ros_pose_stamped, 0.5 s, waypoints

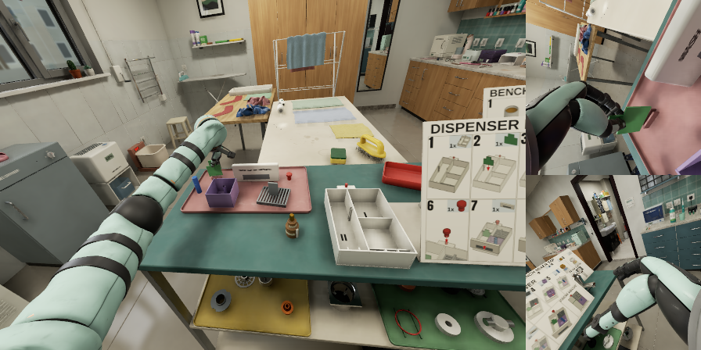R 297 -468 293, 84 39 -38, 42 -91 -1, 81, tips 13 -10 103, 18 89 104, 3 90 105. L 695 511 78, -14 42 -90, -95 -31 0, 0, tips 13 -33 104, 20 -45 105, 6 -44 105. Base. Head 25 21. Camera 208 40 435, 73 40 -56, 42 -90 -10
right_pose: {position: {x: 0.2970, y: -0.4679, z: 0.2927}, orientation: {x: -0.813, y: -0.176, z: -0.540, w: 0.125}}
right_gripper: {position: 0.0806}
right_thumb: {thumb_x: 0.0126, thumb_y: -0.0103, thumb_z: 0.1033}
right_index: {index_x: 0.0178, index_y: 0.0890, index_z: 0.1043}
right_middle: {middle_x: 0.0034, middle_y: 0.0896, middle_z: 0.1053}
left_pose: {position: {x: 0.6952, y: 0.5112, z: 0.0782}, orientation: {x: -0.790, y: 0.570, z: 0.182, w: 0.132}}
left_gripper: {position: 0.0000}
left_thumb: {thumb_x: 0.0130, thumb_y: -0.0333, thumb_z: 0.1038}
left_index: {index_x: 0.0197, index_y: -0.0450, index_z: 0.1046}
left_middle: {middle_x: 0.0058, middle_y: -0.0443, middle_z: 0.1051}
base: {forward: 0.0000, left: 0.0000, turn_left: 0.000}
head: {pan: 0.444, tilt: 0.369}

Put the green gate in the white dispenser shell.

right_pose: {position: {x: 0.2971, y: -0.4680, z: 0.2927}, orientation: {x: -0.813, y: -0.176, z: -0.541, w: 0.125}}
left_pose: {position: {x: 0.6899, y: 0.4752, z: 0.1239}, orientation: {x: -0.790, y: 0.572, z: 0.178, w: 0.129}}
left_gripper: {position: 0.0003}
left_thumb: {thumb_x: 0.0138, thumb_y: -0.0424, thumb_z: 0.1003}
left_index: {index_x: 0.0191, index_y: -0.0419, index_z: 0.1033}
left_middle: {middle_x: 0.0049, middle_y: -0.0397, middle_z: 0.1026}
head: {pan: 0.441, tilt: 0.369}
